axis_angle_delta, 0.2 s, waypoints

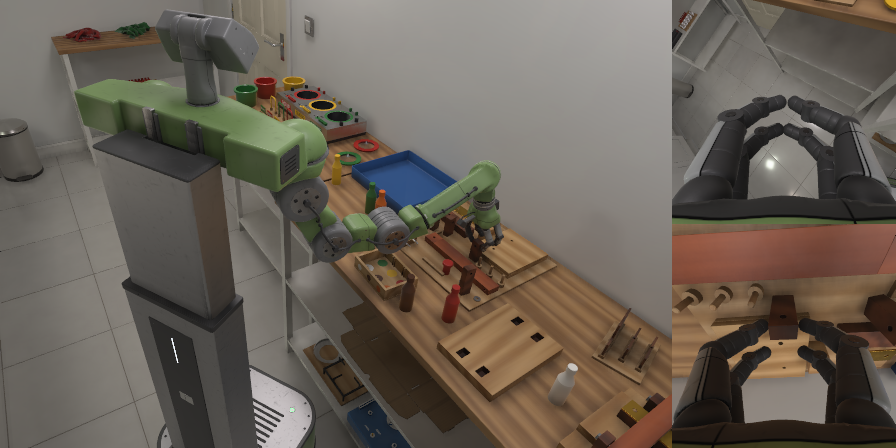R 558 -560 79, 22 -14 -97, 53 85 0, 33, tips 18 -24 147, 18 24 147, -18 24 147, -18 -24 147. L 460 418 183, 62 35 -70, 12 -93 -35, 0, tips 18 11 143, 18 -5 144, -18 -7 144, -18 7 143. Base. Camera -671 -682 961, 72 37 -59, 48 -88 4

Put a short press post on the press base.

right position: 0.0 0.0 0.1; gripper: 2.5; thumb: 0.0 0.3 -0.1; index: 0.0 -0.2 -0.1; middle: 0.0 -0.8 0.0; ring: 0.0 0.8 0.0
left position: 0.0 0.0 0.0; rotation: -0.18 0.98 0.06 0.7; gripper: 0.0; thumb: 0.0 -3.0 -2.1; index: 0.0 4.0 -3.6; middle: 0.0 3.8 -3.5; ring: 0.0 -3.8 -3.4
base: 0.0 0.0 0.0
